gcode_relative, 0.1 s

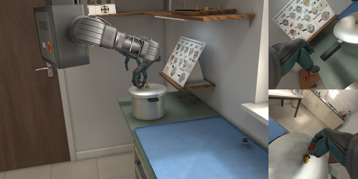R 461 66 202, 1 -1 -100, -98 20 -1, 17, tips 16 33 123, 24 66 125, 6 65 125, -10 40 62. L 565 324 245, 1 0 -100, -87 49 -1, 60, tips 15 -9 124, 21 -84 125, 4 -84 125, -12 -85 122. Base. Camera -391 -1280 687, 49 82 -31, 85 -53 -6

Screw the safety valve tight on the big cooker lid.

T1 G91 G1 X-0.4 Y0.6 Z0.0 A0.1 B0.4 C-10.9 S2.6
T2 G91 G1 X0.0 Y0.0 Z0.0 A0.0 B0.0 C0.0 S60.0
